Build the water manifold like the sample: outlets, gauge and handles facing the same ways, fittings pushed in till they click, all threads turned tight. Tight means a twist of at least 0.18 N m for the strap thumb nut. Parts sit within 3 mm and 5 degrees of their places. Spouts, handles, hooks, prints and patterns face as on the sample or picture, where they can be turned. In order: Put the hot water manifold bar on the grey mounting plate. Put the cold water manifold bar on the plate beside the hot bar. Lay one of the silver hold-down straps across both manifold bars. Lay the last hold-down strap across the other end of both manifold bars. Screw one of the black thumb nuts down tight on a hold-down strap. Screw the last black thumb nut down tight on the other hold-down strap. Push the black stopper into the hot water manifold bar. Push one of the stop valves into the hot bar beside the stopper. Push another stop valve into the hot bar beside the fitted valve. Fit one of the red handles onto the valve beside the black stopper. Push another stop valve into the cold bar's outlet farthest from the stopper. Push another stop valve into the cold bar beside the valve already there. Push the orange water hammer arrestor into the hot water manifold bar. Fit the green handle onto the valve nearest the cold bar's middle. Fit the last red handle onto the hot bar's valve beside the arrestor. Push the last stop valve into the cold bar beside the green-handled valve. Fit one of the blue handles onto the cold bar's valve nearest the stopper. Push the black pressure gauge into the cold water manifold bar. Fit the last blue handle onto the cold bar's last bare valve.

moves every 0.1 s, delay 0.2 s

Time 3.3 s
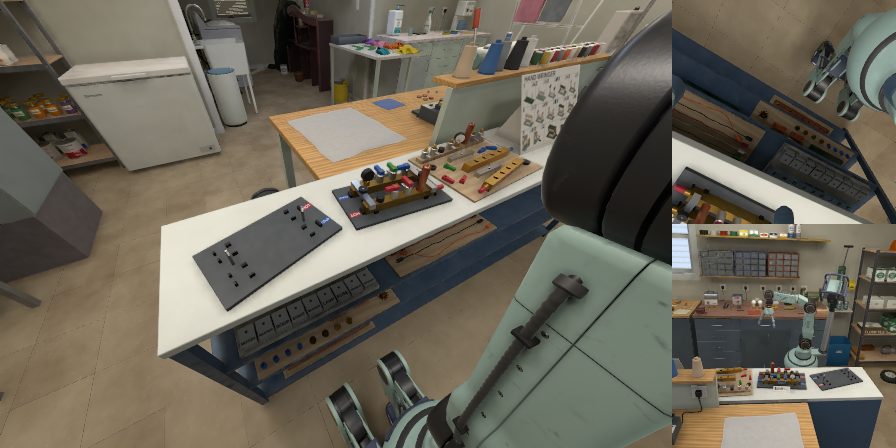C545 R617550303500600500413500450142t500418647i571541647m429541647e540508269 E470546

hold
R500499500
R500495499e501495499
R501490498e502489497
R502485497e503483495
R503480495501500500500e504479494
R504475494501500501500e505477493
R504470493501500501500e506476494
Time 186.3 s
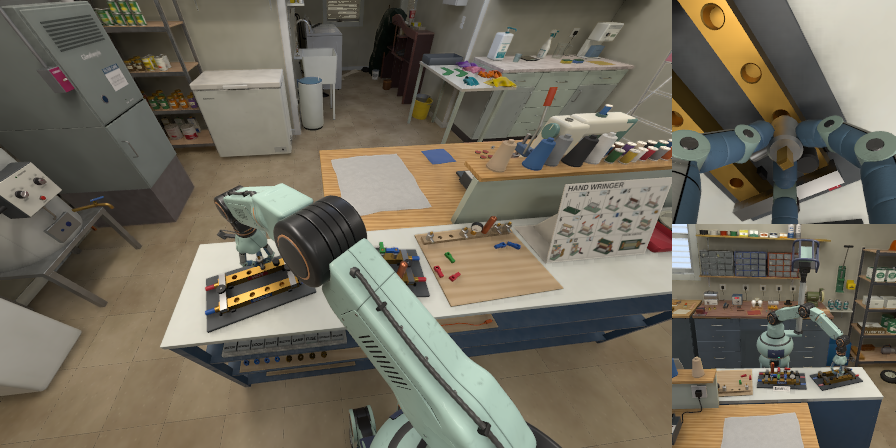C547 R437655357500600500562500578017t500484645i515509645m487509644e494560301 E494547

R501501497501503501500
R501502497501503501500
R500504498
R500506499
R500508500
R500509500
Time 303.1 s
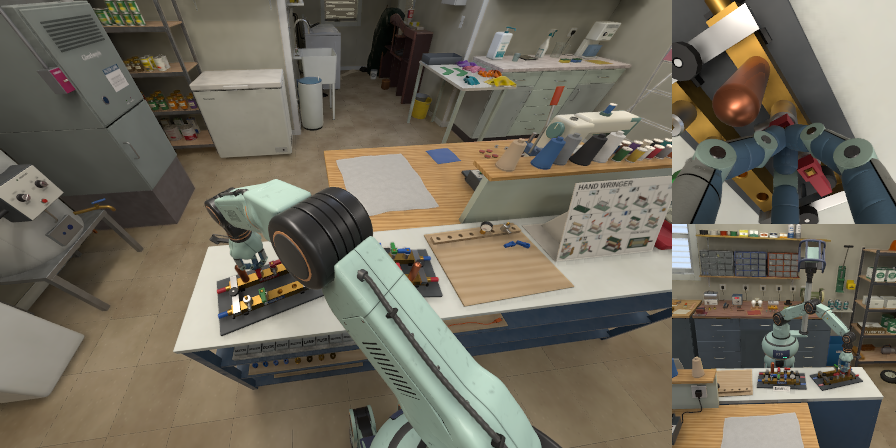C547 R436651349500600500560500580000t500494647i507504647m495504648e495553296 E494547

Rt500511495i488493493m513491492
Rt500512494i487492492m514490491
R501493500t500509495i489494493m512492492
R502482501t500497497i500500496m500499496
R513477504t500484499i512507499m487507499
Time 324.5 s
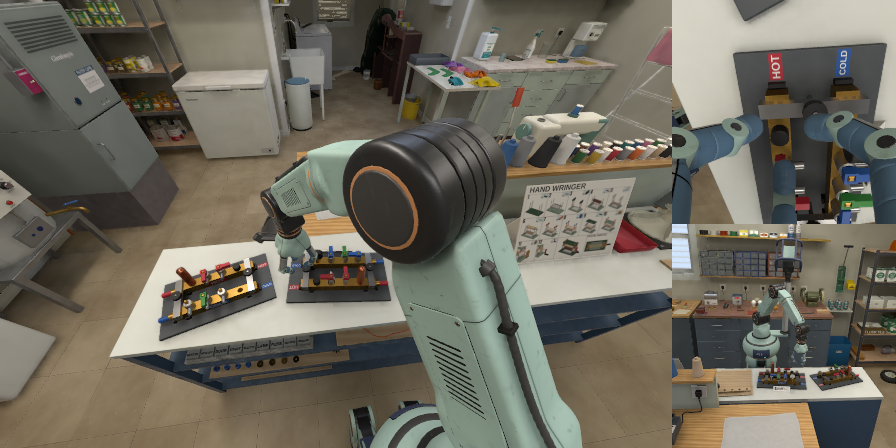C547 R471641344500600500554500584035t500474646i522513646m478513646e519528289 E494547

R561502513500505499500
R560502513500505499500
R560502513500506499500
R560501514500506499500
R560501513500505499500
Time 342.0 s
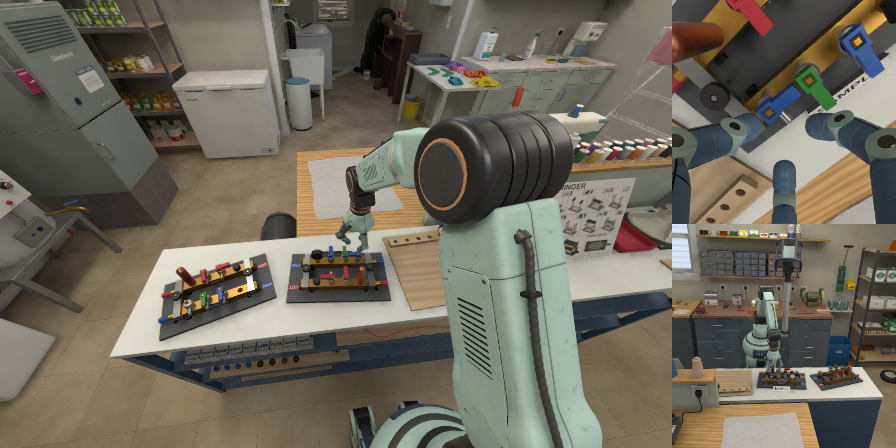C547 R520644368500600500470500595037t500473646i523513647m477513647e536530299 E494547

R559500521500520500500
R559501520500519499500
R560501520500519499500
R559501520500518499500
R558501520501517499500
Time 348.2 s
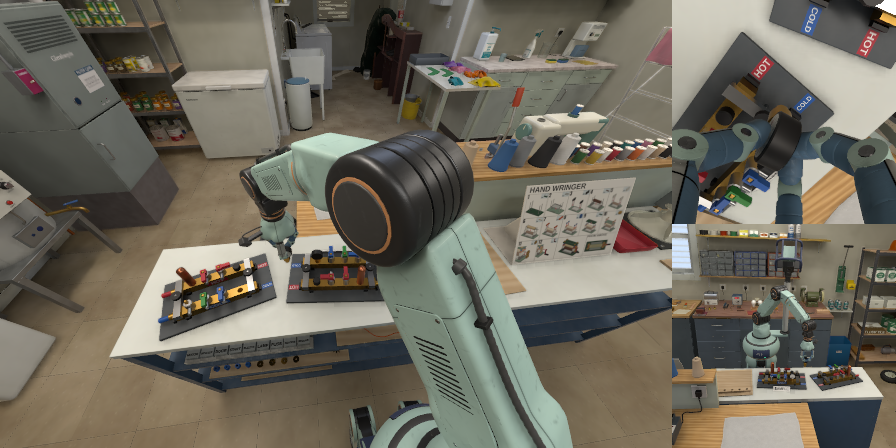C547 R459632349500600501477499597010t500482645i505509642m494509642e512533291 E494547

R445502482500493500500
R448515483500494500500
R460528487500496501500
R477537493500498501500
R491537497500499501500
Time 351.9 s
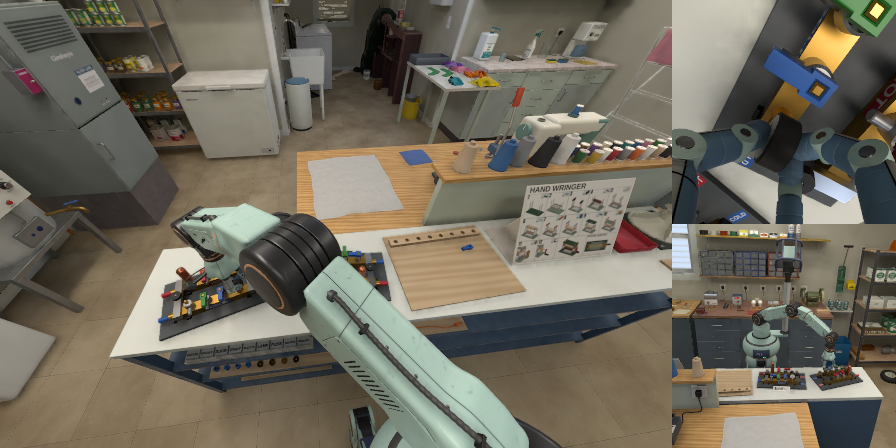C547 R422656336504600497460504591010t500482644i505509641m494509642e485561292 E494547

Rt500497499i503502499m497502499
Ri502501500m498501500
Rt500501500
Rt500500501i508502503m493502503
Rt500498502i511501504m490502504
Rt500497502i511501504m490501504
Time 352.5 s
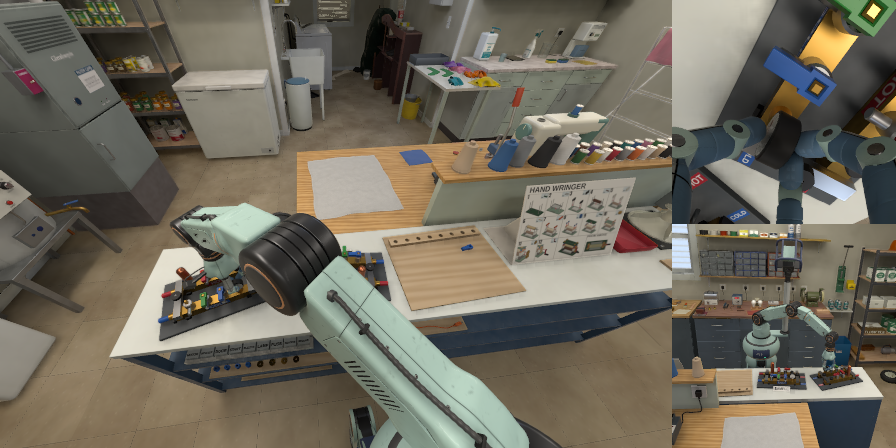C547 R422656336504600497460504591019t500477644i509512642m490512642e485561292 E494547

R501494500t500497501i508501502m492501502
R502482501i505501501
R509472502500501500500
R521468505500504500500t500499500
R537475508500508500500m499500500
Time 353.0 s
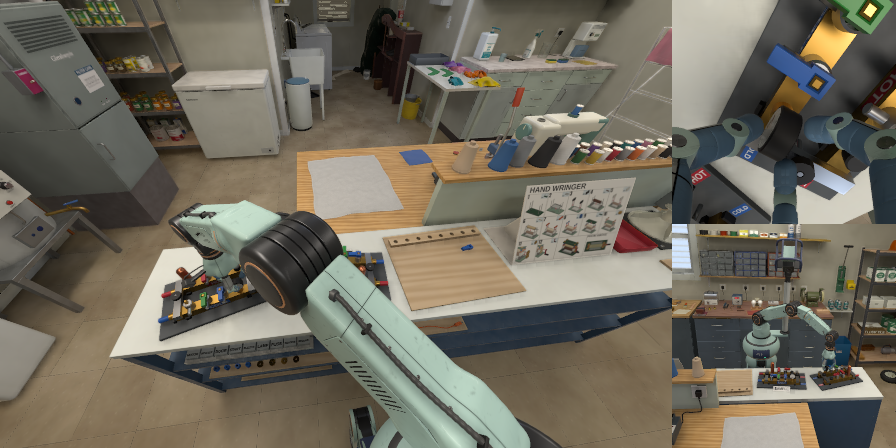C547 R422652336504600497460504591035t500474646i521513646m479513646e486559291 E494547

R551488512500513500500
R560499514500517500500
R562503514500519500500
R561504514500521500500
R561505514500522500500
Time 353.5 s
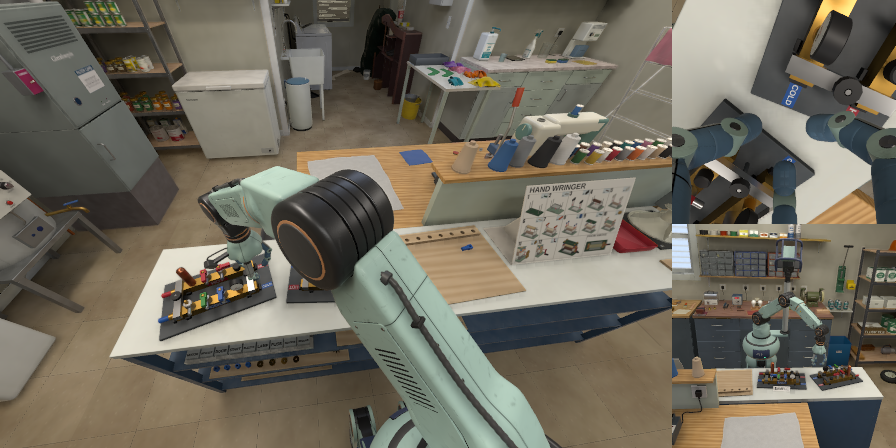C547 R444643341503600497478503597037t500474646i522514646m477514646e501542292 E494547

R562505514500523500500
R561504514500524499500
R561504514500525499500
R562505514500526499500
R562505514501526499500
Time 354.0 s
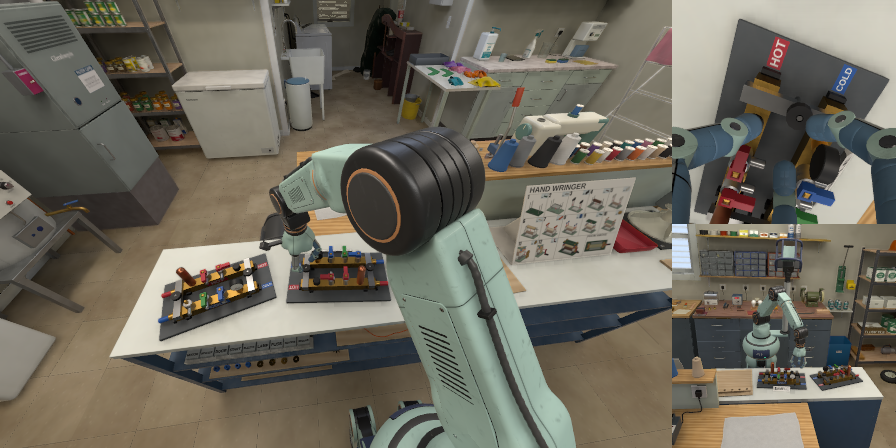C547 R477645349501600497520503598037t500474646i522514646m477514646e518532294 E494547

R562505514501527500500
R561505514500527500500
R562505514500528499500
R561505514501528499500
R561505513501528499500
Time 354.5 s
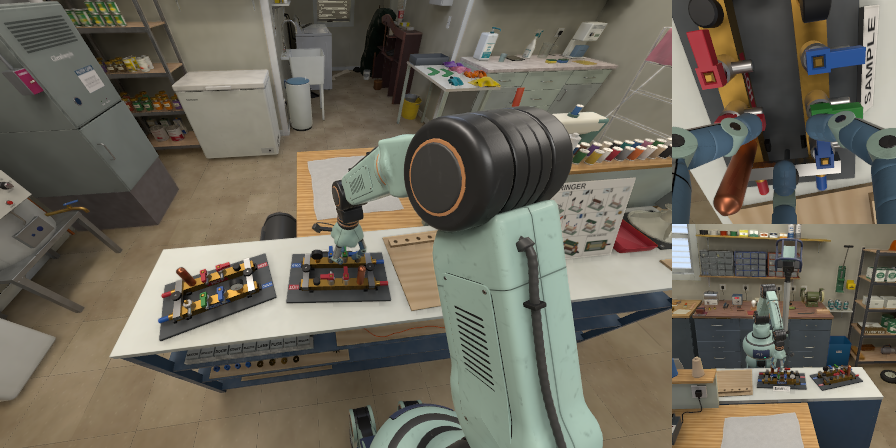C547 R511648356498600497565503576037t500474646i522514646m477514646e534528296 E494547

R561504514500528499500
R561504515500527499500
R560505514500527499500
R561505514501527498500
R561505513501526498500
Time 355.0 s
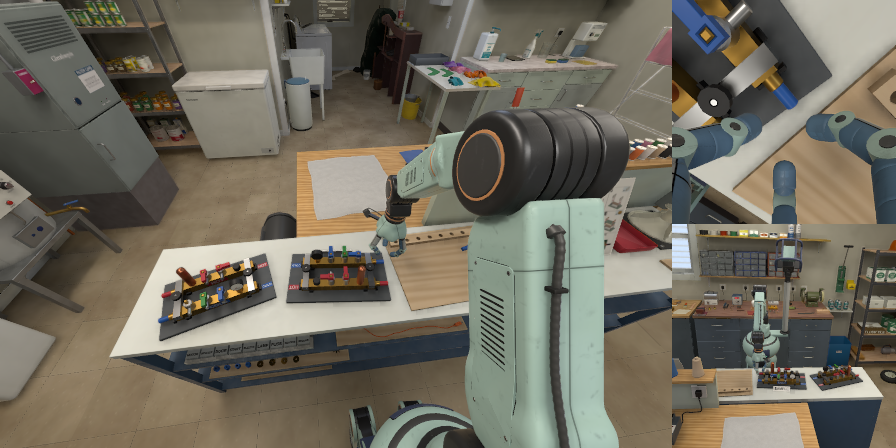C547 R545650364498600498594503533037t500474646i522514646m477514646e548530300 E494547

R560505513501525499500
R561505514500525499500
R562505515500525499500
R561505514500524499500
R561505514500522499500
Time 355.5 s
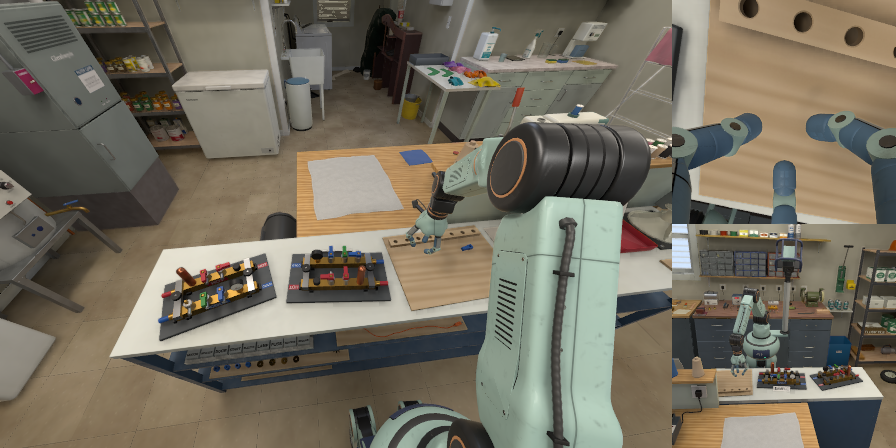C547 R578653371498600499599501484037t500474646i522514646m477514646e563536306 E494547

R561505514501521499500
R560505514501519498500
R556505513500517498500
R550505511500514499500
R538508508501510499500
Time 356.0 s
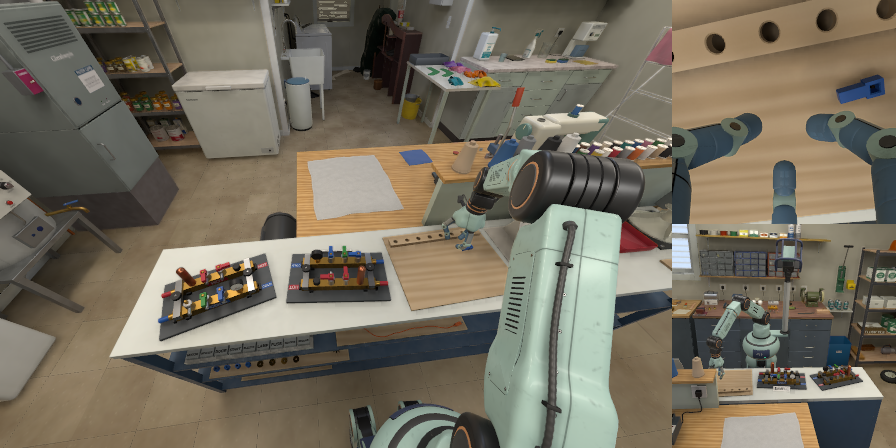C547 R608656378499600500585501448037t500474646i522514646m477514646e580549311 E494547

R524515505501506499500
R511515503500503500500
R503508502500501500500
hold
hold
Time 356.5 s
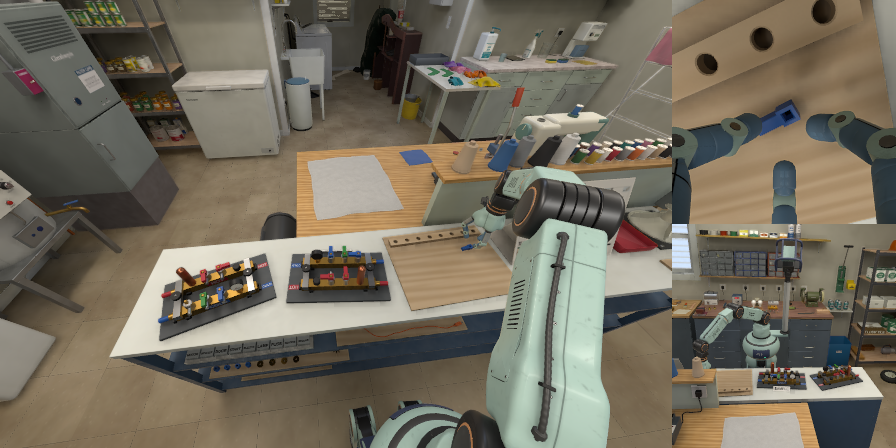C547 R630661382500600500573500431037t500474646i522514646m477514646e590562315 E494547

hold
R500506499
R500513499
R500517499
R500517500
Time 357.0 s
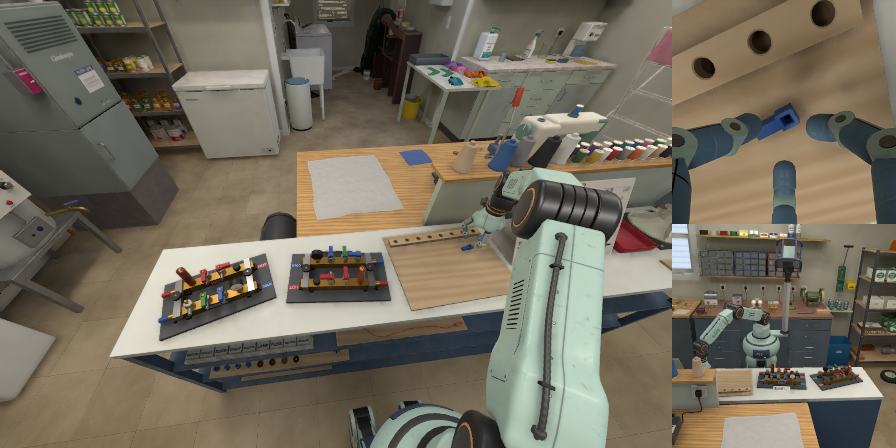C547 R630662383500600500573500431037t500474646i522514646m477514646e590563315 E494547

R500514500
R500509500
R500504500
hold
hold
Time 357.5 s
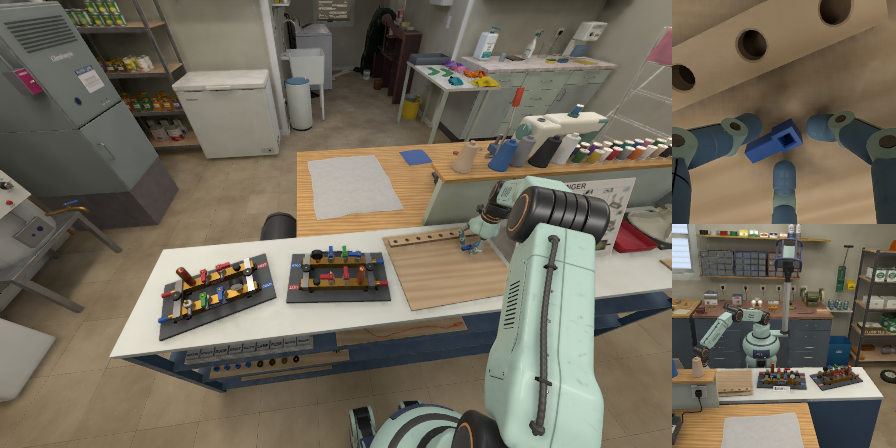C547 R630670382500600500573500431037t500474646i522514646m477514646e591567316 E494547

hold
Rt500511500i491494500m510494500
Rt500512500
Rt500512500i490494500m510494500
Rt500502499i498499499m502498499
Rt500504498i495497497m506496497
Rt500504497i494496496m507496496
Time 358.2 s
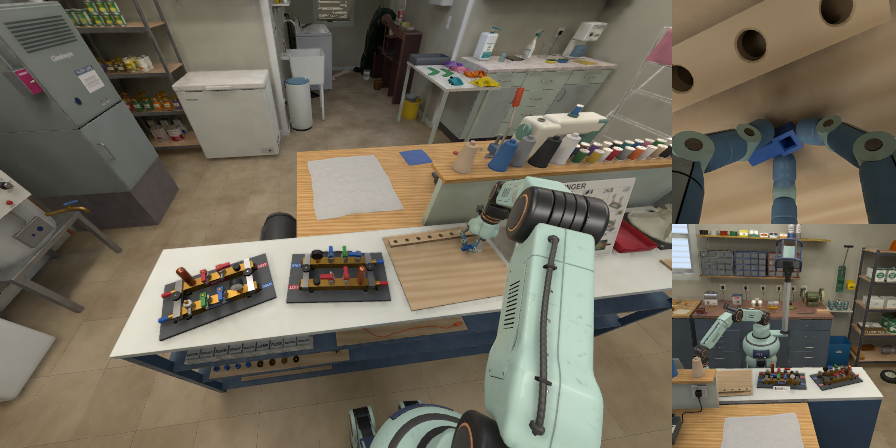C547 R630671382500600500573500431019t500484647i515509647m485509647e591567316 E494547

R500493500t500506498i493496497
R500481500
R499468500
R497458499m507496497
R488454496500497500500
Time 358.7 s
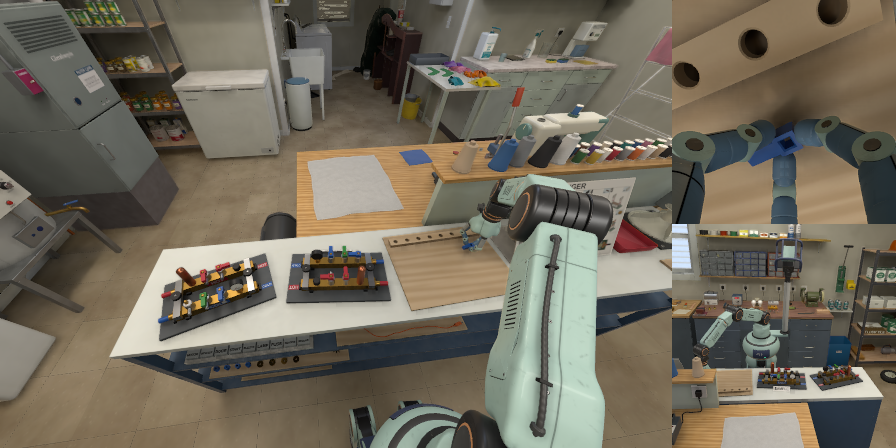C547 R630669382500600500573500431017t500484646i515508646m486509646e591565315 E494547

R473454493500491500500
R457463489500485500500
R445479485499480500500
R440492484499476500500
R439496484499473500500
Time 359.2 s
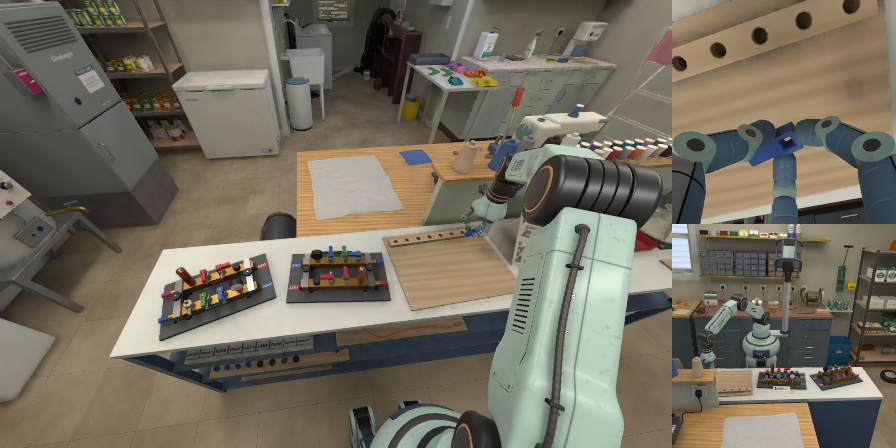C547 R621646380500600501579500438017t500484647i515509646m486509647e582546308 E494547

R439497483499472501500
R438498483499470501500
R439498484499470500500
R438498483500469500500
R438498483500469501500
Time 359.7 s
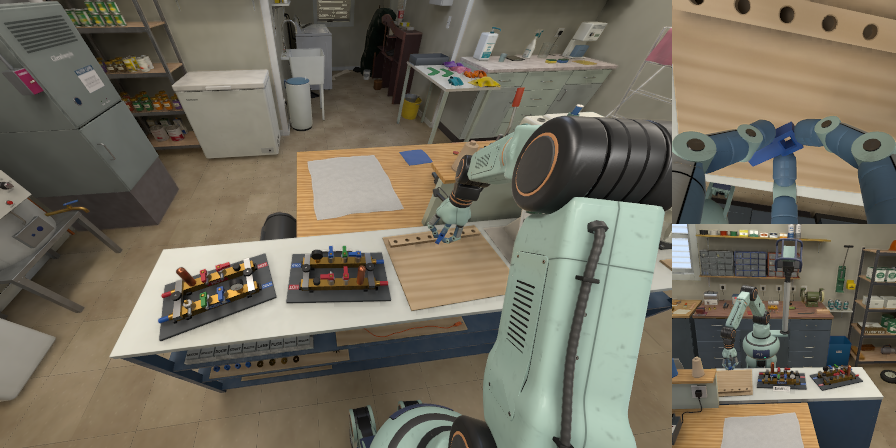C547 R585642370501600500599499488017t500484647i515509646m486509647e565531301 E494547

R438497483499469501500
R438497484499471501500
R439498485499473501500
R440498484499475501500m506495496
R444498484500478501500
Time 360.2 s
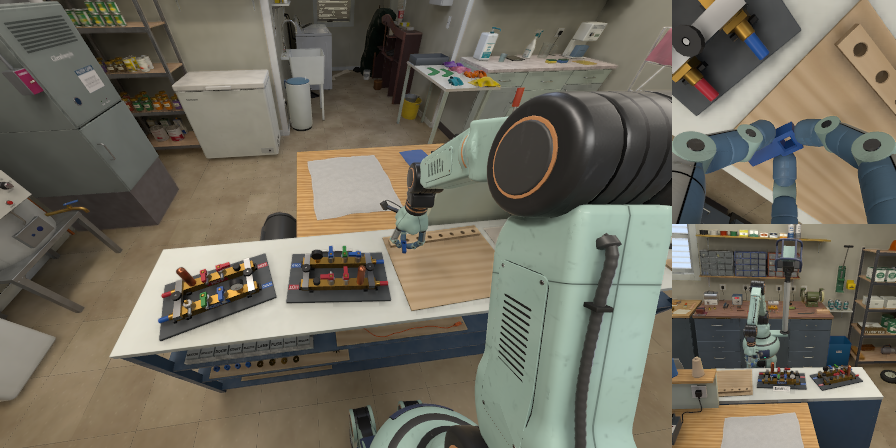C547 R555640362501600500592499540017t500484647i515509646m486509647e550524293 E494547

R451498487500483501500
R459498489500487500500
R473499493499492500500
R488499497499497501500
R498500500
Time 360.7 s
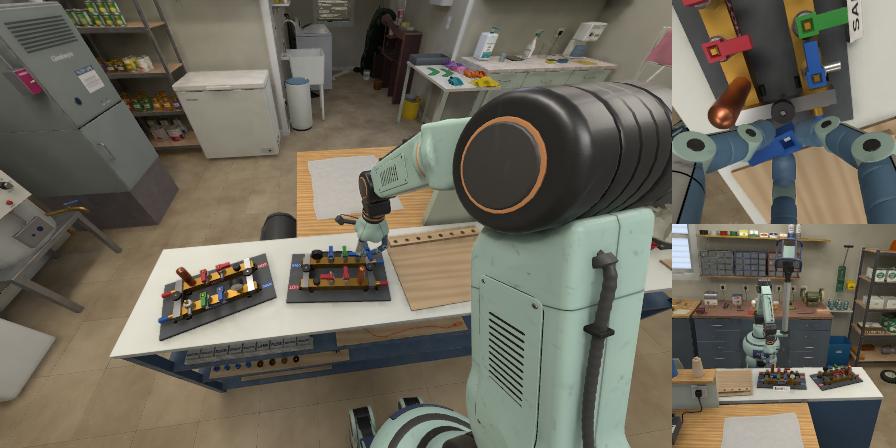C547 R523639354501600501567499574017t500484647i515509646m485508646e540522289 E494547

hold
hold
B500502500
B500508500
B500516500
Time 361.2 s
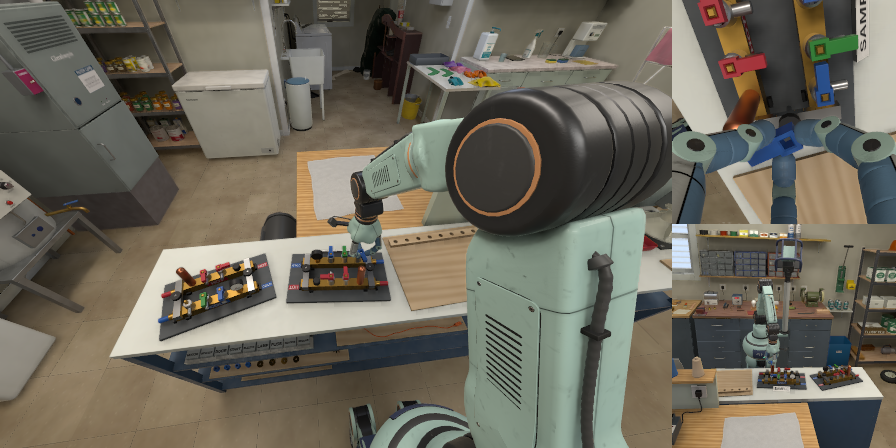C547 R520639353500600500565500576017t500484647i514509646m485508646e539522289 E494547

B499524500
B499529500
B499529500
B499527500
Rt500506497i495496498m506496498 B500522500
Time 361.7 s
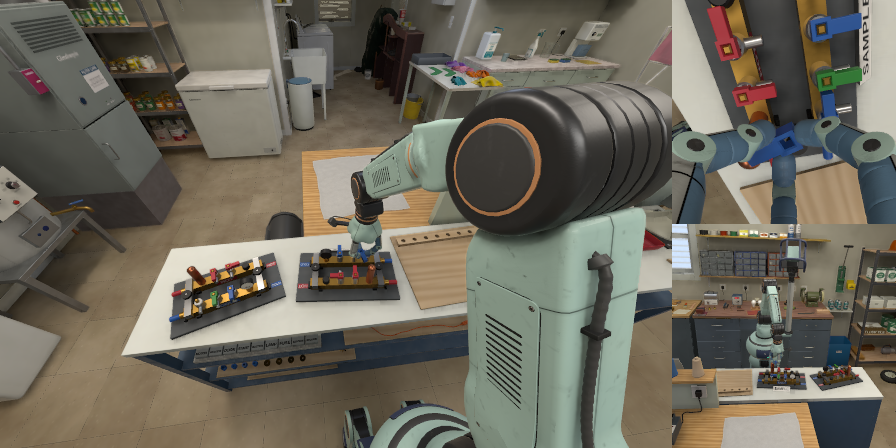C547 R520639353500600500565500576017t500484647i514509646m485508646e539522289 E494547

B500514500
B500506500
hold
hold
hold
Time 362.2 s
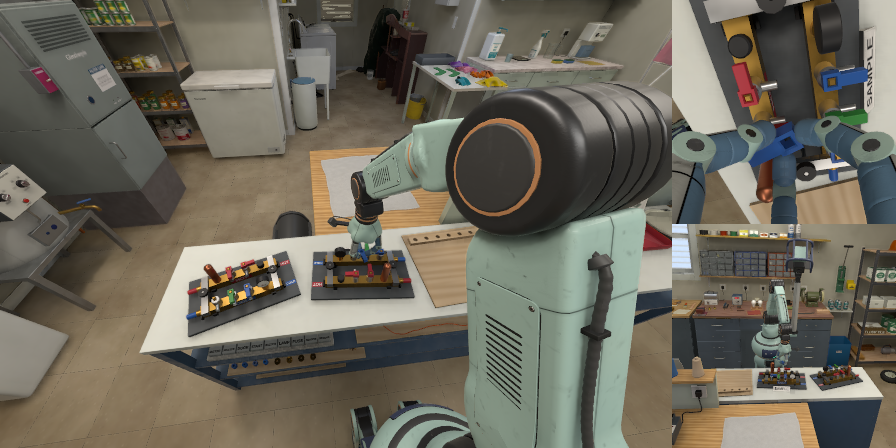C547 R520639353501600500565500576017t500485646i515508646m485509647e540522289 E494547

hold
hold
Ri494496497
hold
hold
R486499496500496500500
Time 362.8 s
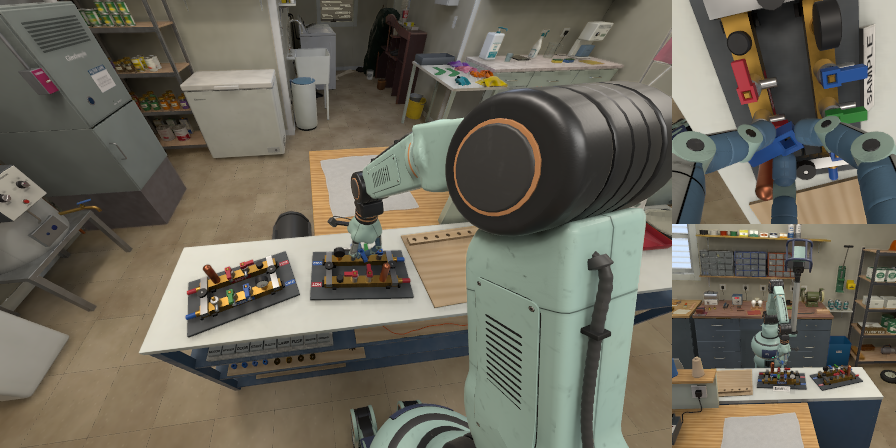C547 R520639353500600500565500576017t500485646i515508646m485509647e539522289 E494547

R472499492500492500500
R460498490500488500500
R453498488500484500500
R447498486500479500500
R444497485500477501500
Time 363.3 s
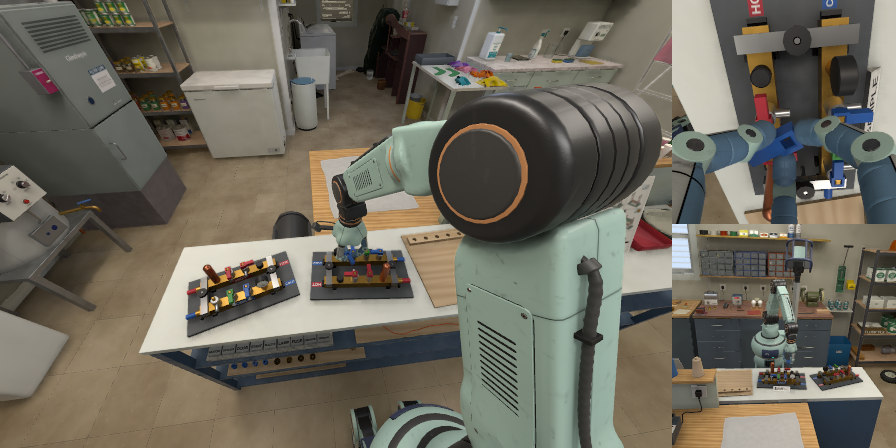C547 R509639350501600500556500583017t500485646i515508646m485509647e535522288 E494547

R443497485500475501500
R444497485500473501500
R443498485500472501500
R442498484499471500500i493497497
R443497485499472500500
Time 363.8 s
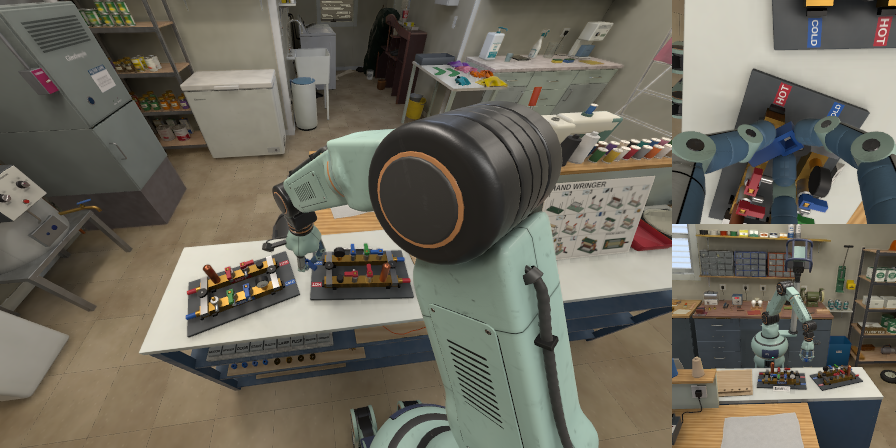C547 R476637341501600500509500600017t500485646i515508646m485509647e522525286 E494547

R442497485500472501500
R443498485500472501500
R443498485500472501500
R443497485500474501500
R443498485500476501500
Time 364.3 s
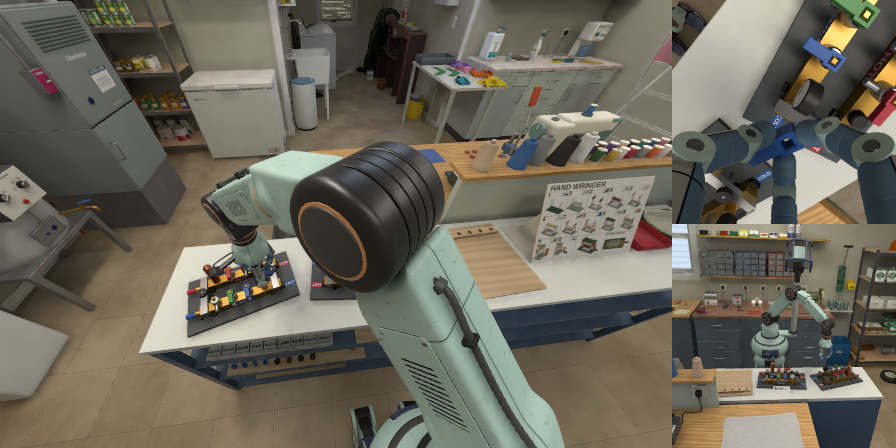C547 R444635333501600500456500590017t500485646i514509646m485509647e506533286 E494547

R444503485500478501500
R447510486500481501500
R460521489500486500500
R474530493500491500500
R487531497
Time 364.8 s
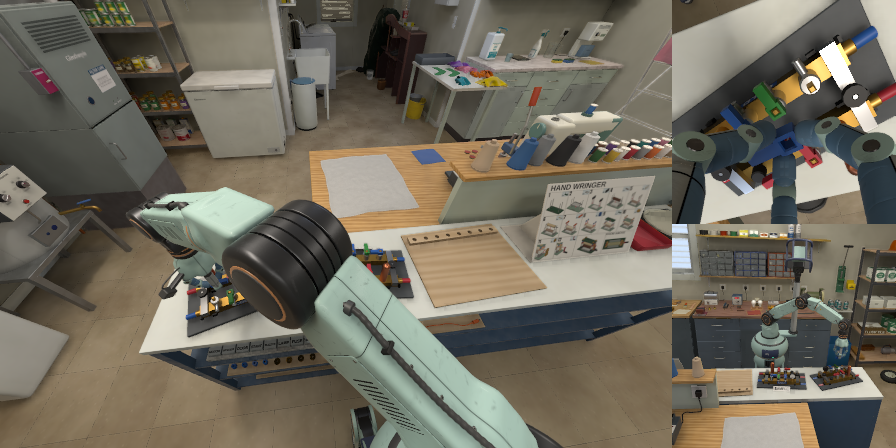C547 R417636326500600500426500567017t500485646i514509646m485509647e488548284 E494547

R495525499t500505498i494496497m507495496
R499514500
R500505500500500501500
hold
hold
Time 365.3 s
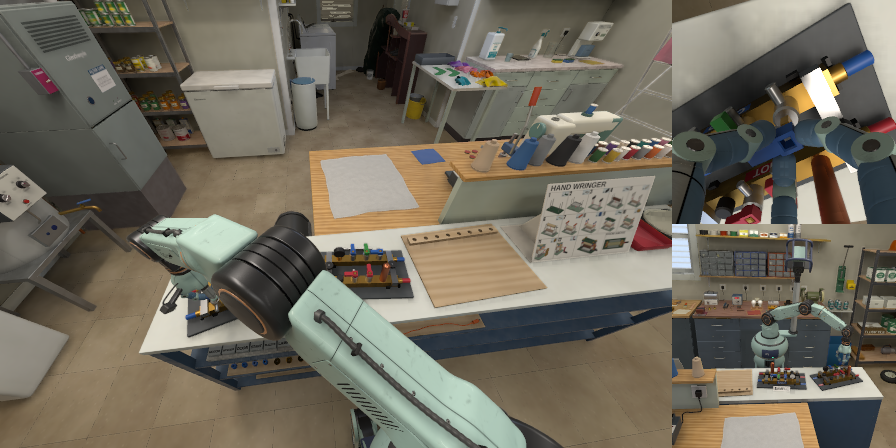C547 R409650324501600500421500561017t500484646i514509646m486509646e481559285 E494547

R501504500500499500500
R501508501
R500510501500499500500
R500510500
R500507500
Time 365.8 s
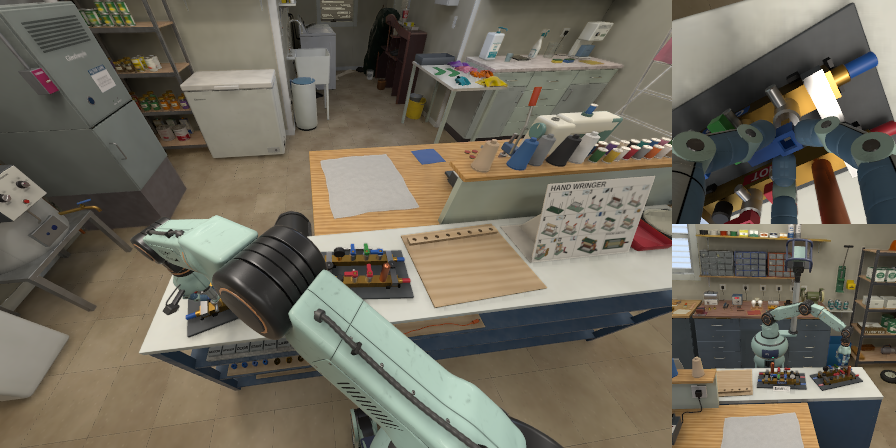C547 R410652324500600500420500560017t500484646i515509646m486509646e481559285 E494547

R501504500
R501504500500500499500
hold
hold
Rt500504498i496497498m505497498
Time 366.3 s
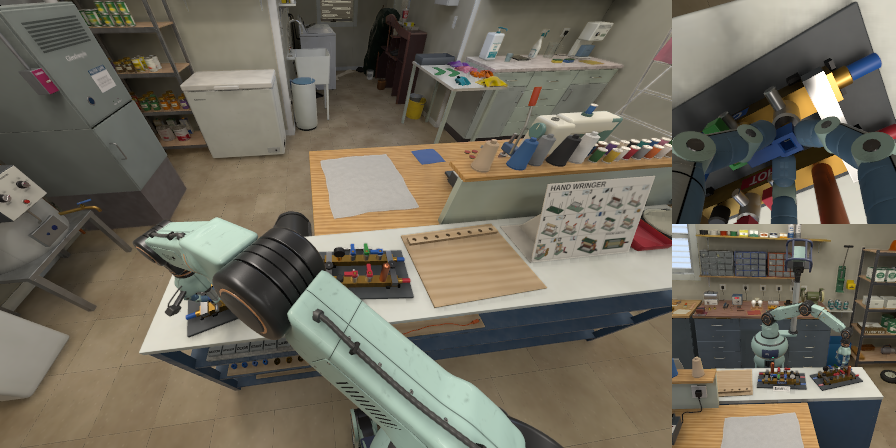C547 R409653324500600500419500559017t500485646i514509646m485509646e480560285 E494547

Rt500501499i499499499m502499499
Rt500499500i501500500m499500500
Rt500497500i503501500m497501500
Rt500496500i503502500m497502500
R500501500
Rt500497500i501501500m499501500
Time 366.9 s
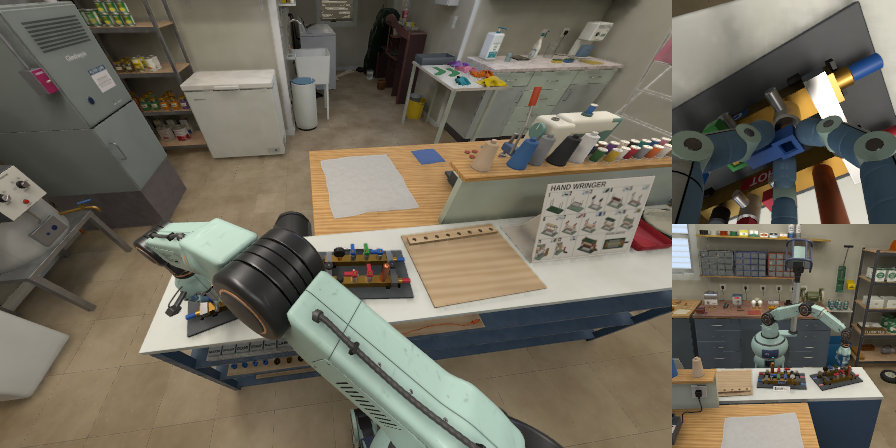C547 R410654324500600500419500559020t500483646i516509646m484509646e480561285 E494547

Rm499500500
R500499500
R499495500
R499490499500501500500i501500500
R498488499i501500501
R498489499500501500500t500499501
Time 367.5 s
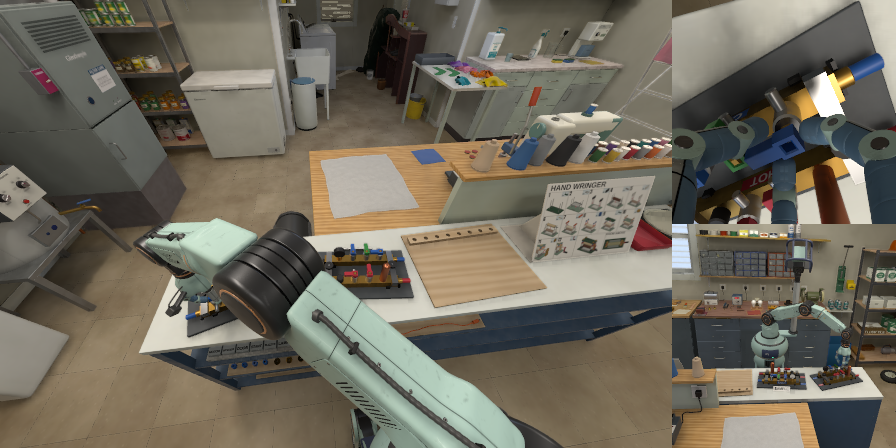C547 R409653324501600500420500559026t500479646i518511646m482511646e480561285 E494547

R499493500
hold
hold
hold
Rt500506500i495497500m504498500
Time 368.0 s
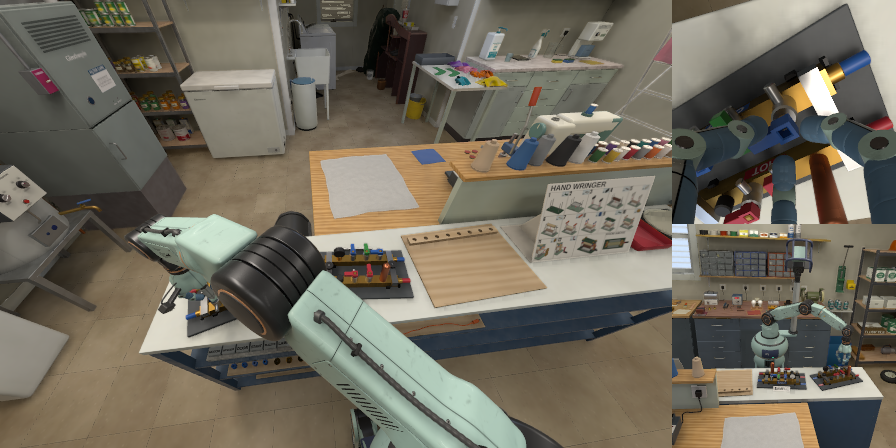C547 R409649324501600500420500561028t500478647i519511647m482511646e481559284 E494547

hold
Rt500506500i495497500m504498500
Rt500506500i495497500m504497500
Rt500506500i495497500m504497500
Rt500506499i495497499m504497500
Rt500506500i495497500m504498500
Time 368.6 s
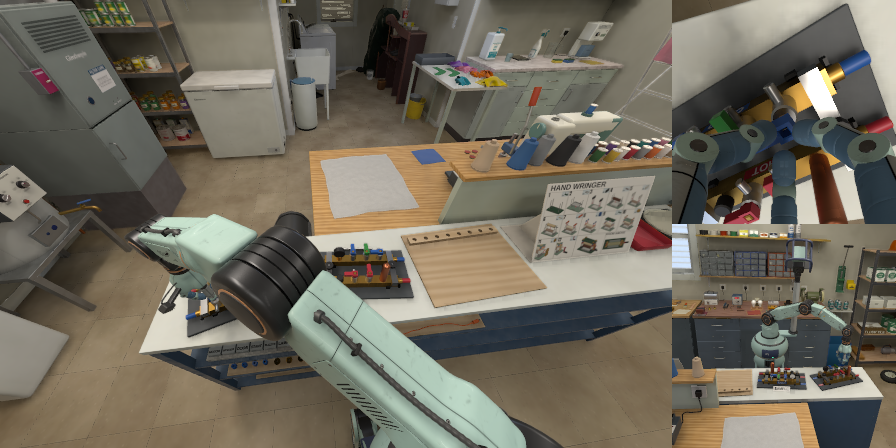C547 R409649324501600500420500561014t500486647i513507647m486508647e481559284 E494547

Rt500505500i495497500m505498500
Rt500505500i495497500m505498500
Ri495497500m505497500
Ri496498499m505497500
Rt500506497i493496496m505497497
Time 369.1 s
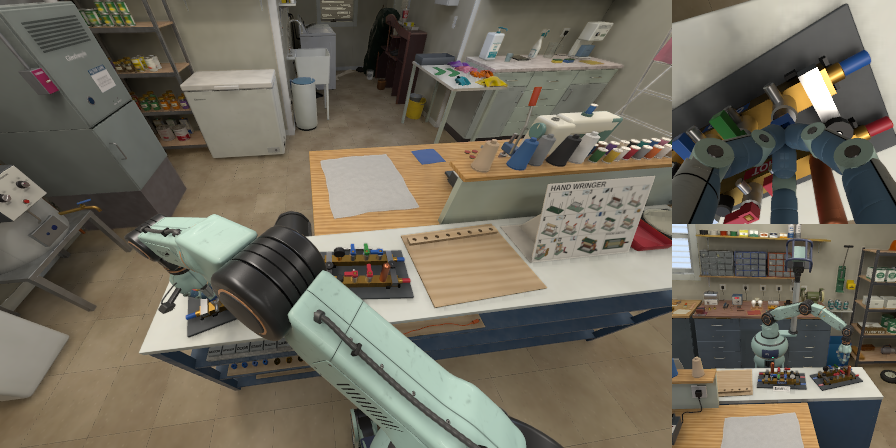C547 R409649324501600500420500561001t500493647i507504648m492505647e481559284 E494547

Rt500506497
hold
R500503500t500506497i493495496m506496497
R500508500
R500511500
R500513500t500511494i486492491m512493492
R500515500t500523485i472483477m527484478
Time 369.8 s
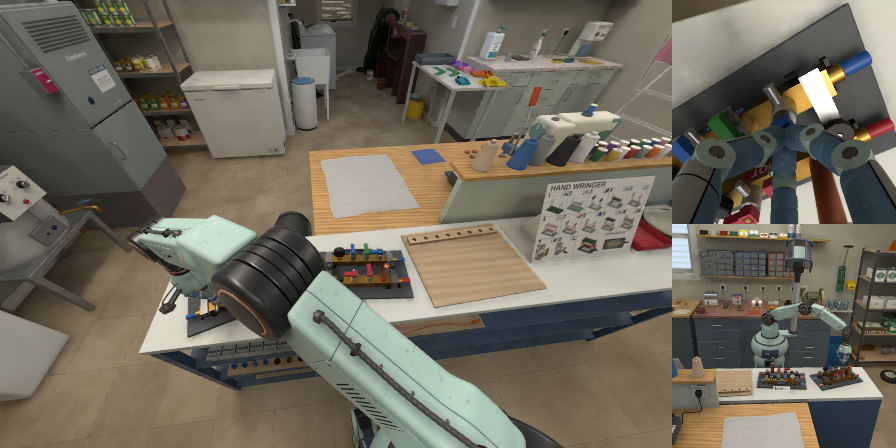C547 R409650324500600500420500561000t500494647i506504648m493504647e480560285 E494547

R500515500t500533474i462477459m537478461
R501516500500500500500t500534473i461477458m538478459
R500516501t500532476i463478462m535479463
Rt500528480i466480468m532481470
Rt500524484i470482474m528483475
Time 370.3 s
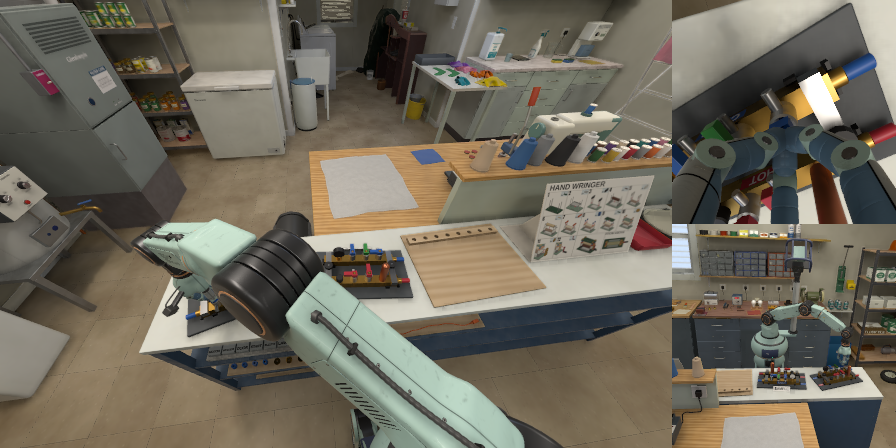C547 R408653324499600501420499561000t500496646i505504646m495504646e479561285 E494547

R500512500t500521488i474484480m524485481
R500504500t500517491i479487485m520488486
R500496501t500513493i483490489m515490490
R500488501t500513493
R500486500t500514492i482489488m516490489
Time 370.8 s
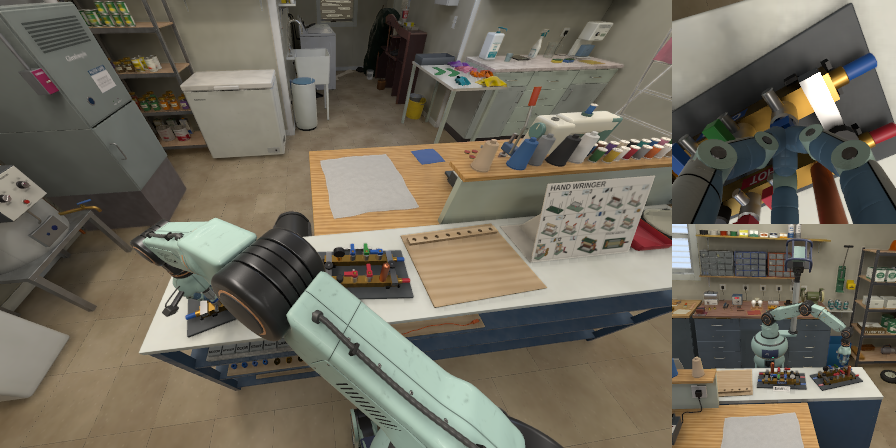C547 R409653324500600500420500561000t500495647i505504647m494504647e480560285 E494547

Rt500515492i481488487m517489488
R500498500t500516491i480487486m518489487
Rt500517490i479487485m519488486
hold
Ri478486484m520488485
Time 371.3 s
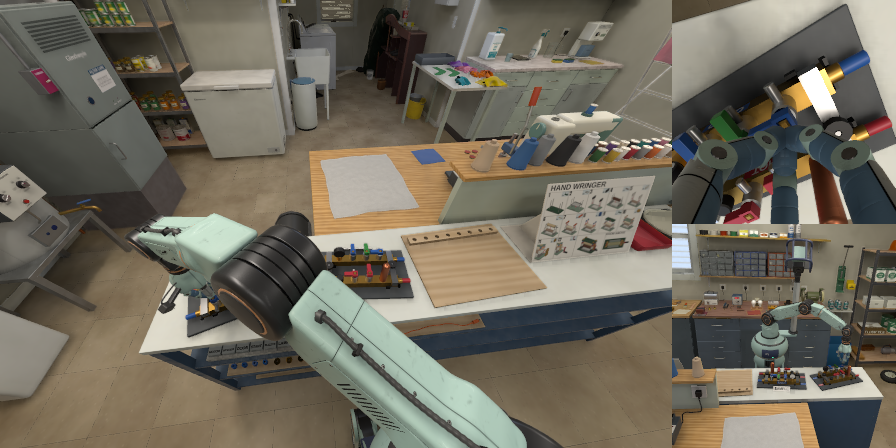C547 R409649324500600500420500561000t500495647i505504647m494504647e481559284 E494547

Rt500515491i481488486m517489487
Rt500508495i489493493m509494494
Rt500503498i495497497m504498498
hold
R500491500t500501498i497498497m502499498
R500476499t500491499i506503499m494503499
R500461495t500481500i516509500m485509500
R501452488t500479500i518511500m483510500
R503449478
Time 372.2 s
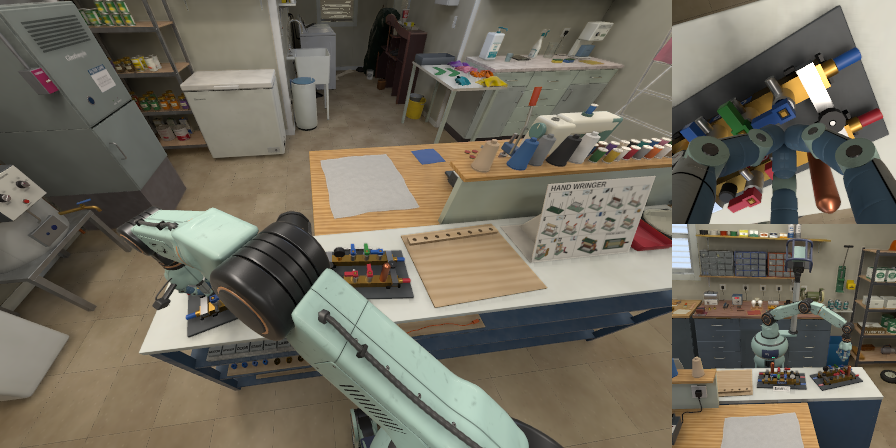C547 R409642324500600500420500561005t500489646i508505647m491506646e482556284 E494547

R505451466
R506459457i503501500
R506467454
R505475458t500501500
R504481466i500499500m500499500
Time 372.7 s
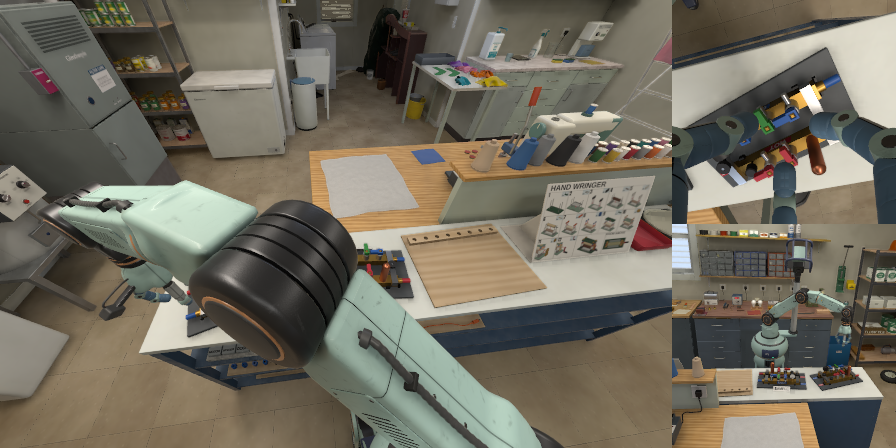C547 R411617307500600501420499561042t500471646i525515647m476515647e489540274 E494547

R503487477
R501494490
hold
hold
hold
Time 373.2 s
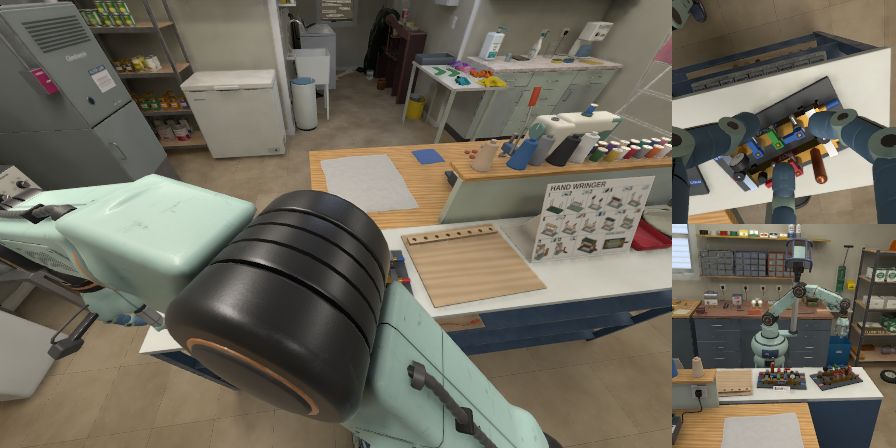C547 R413609294500600501420500561041t500472646i525514647m475514647e493531267 E494547

hold
hold
hold
hold
hold
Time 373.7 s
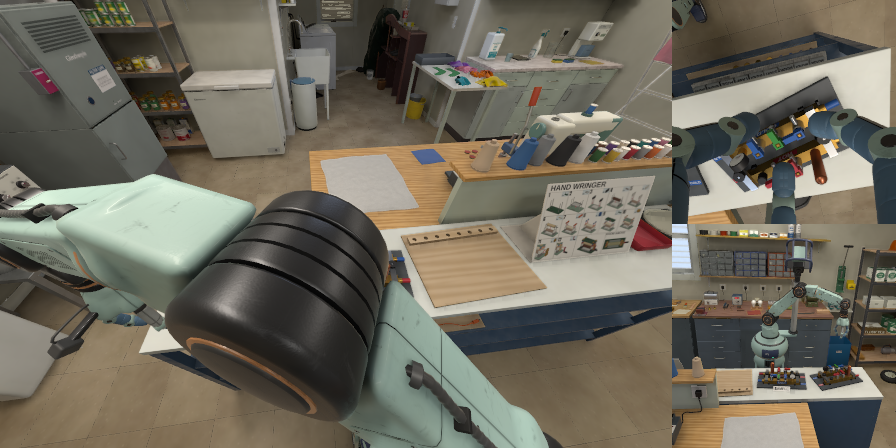C547 R413609294500600500420500561041t500472646i525514647m475514647e493532267 E494547

hold
hold
hold
hold
hold
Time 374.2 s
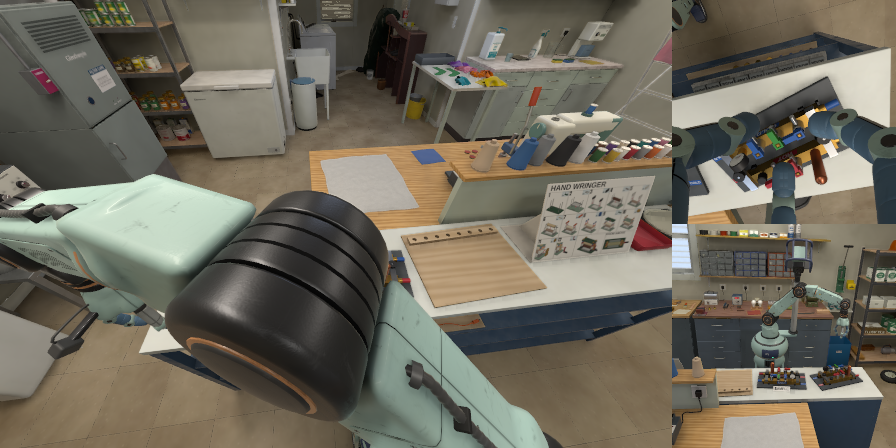C547 R413609294500600500420500561041t500472646i525514647m475514647e493532267 E494547

done
